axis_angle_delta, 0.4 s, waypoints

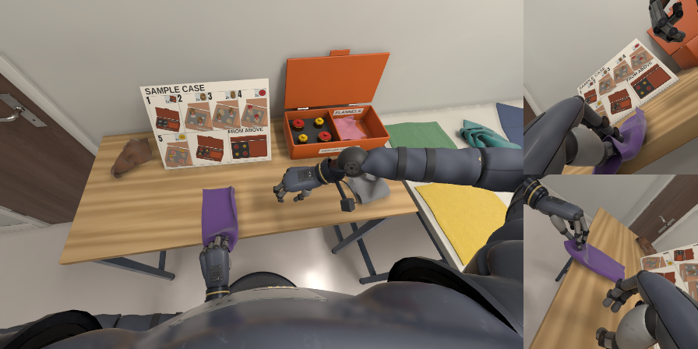R 375 -131 953, 3 14 -99, 17 97 14, 28, tips 15 25 124, 23 68 125, 6 69 125, -10 40 66, -22 39 60. L 294 85 880, 75 1 -66, -66 -1 -75, 0, tips 14 -42 125, 24 -50 126, 6 -48 124, -10 -41 58, -21 -41 52. Base. Head -8 58. Camera 118 -9 1526, 52 -7 -85, -14 -99 0

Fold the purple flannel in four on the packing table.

right position: 0.0 0.0 0.0; gripper: 2.8; thumb: 0.0 -0.1 0.0; index: 0.0 0.0 0.0; middle: 0.0 0.0 0.0; ring: 0.0 0.0 0.0; little: 0.0 0.0 0.0
left position: 2.3 0.0 3.1; rotation: -0.03 1.00 0.06 14.1; thumb: 0.7 -4.3 -2.7; index: -0.8 2.3 -1.2; middle: -0.3 1.8 -1.2; ring: -0.1 -0.1 -0.1; little: 0.0 -0.1 -0.1
base: 0.0 0.0 0.0
